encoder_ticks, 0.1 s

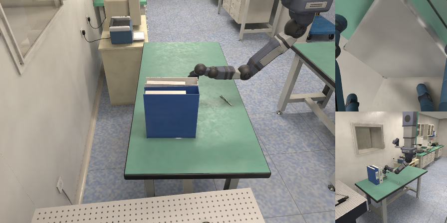R joints 5 35 69 6 -68 -93, 627 -73 108, 56 -9 -82, 16 99 0, 145, tips 0 -84 147, 99 0 141, 0 77 149, -100 0 140. Torso joints 418. Base. Camera 870 1170 1049, -12 -76 -64, -99 16 0
2105,2443,2828,2121,1270,992,145,0,-84,147,99,0,141,0,77,149,-100,0,140,418,0,0,2048

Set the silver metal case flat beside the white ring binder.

2139,2416,2915,2100,1253,1006,146,0,-83,147,104,0,138,0,80,148,-105,0,137,418,0,0,2048
